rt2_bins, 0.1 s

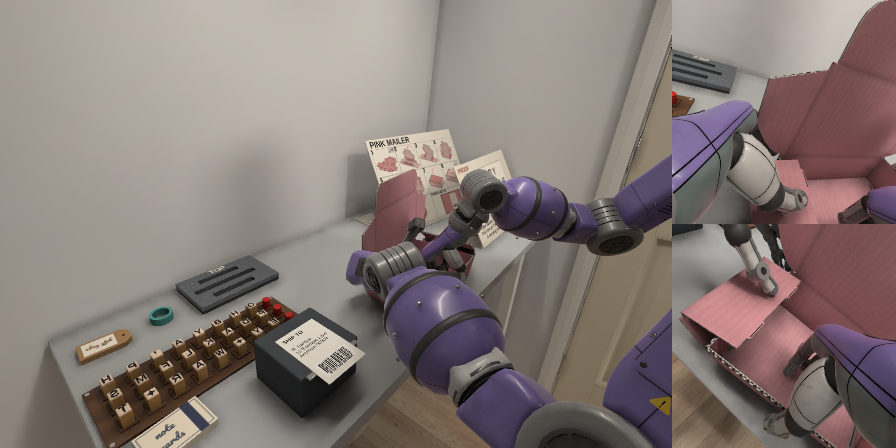R 435 -10 29, -32 -1 -95, 92 23 -32, 32, tips 15 17 125, 15 83 126, 6 43 71, -10 40 63. L 524 91 77, 6 -79 -61, -99 -14 8, 53, tips 18 -16 125, 21 -82 126, 4 -85 125, -12 -85 122. Base. Camera 177 614 449, 62 -68 -39, -73 -68 1

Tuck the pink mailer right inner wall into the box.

0 128 128 128 128 128 128 170 128 128 128 128 128 128 128 128 128 128 128 128 129 128 128 131 123 128 151 128 128 128 128 130 127 128 131 128 128 131 128 128 128 128
